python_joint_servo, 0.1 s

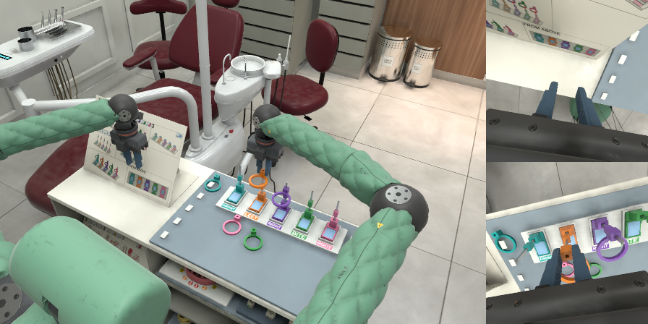R joints 103 14 -102 81 -76 83 -117, 850 94 170, -1 1 -100, 1 -100 -1, 18. L joints 106 76 -97 116 97 -96 41, 644 469 200, 0 0 -100, 2 -100 0, 31. Torso joints 570. Base. Camera -75 -323 1055, 68 36 -64, 48 -88 1
right.servo_j([1.804, 0.253, -1.788, 1.408, -1.318, 1.447, -2.040])
right.gripper.move(0.018)
left.servo_j([1.847, 1.327, -1.693, 2.030, 1.687, -1.668, 0.721])
left.gripper.move(0.031)
torso.move(0.570)
base.move(0.000, 0.000, 0.000)

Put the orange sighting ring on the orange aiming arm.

right.servo_j([1.778, 0.255, -1.799, 1.415, -1.342, 1.423, -2.035])
right.gripper.move(0.011)
